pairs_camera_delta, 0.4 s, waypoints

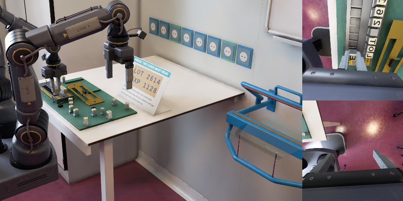R -107 -69 1327, -2 91 41, 60 34 -73, 110. L -465 -54 1952, -1 91 41, 81 -23 54, 17. Base. Camera 818, 1 -91 -41

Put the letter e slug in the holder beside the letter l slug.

R: position x=+0 y=+0 z=+0 rotation rx=+0.0 ry=+0.0 rz=-0.1 | L: position x=+0 y=+5 z=+3 grip=-7
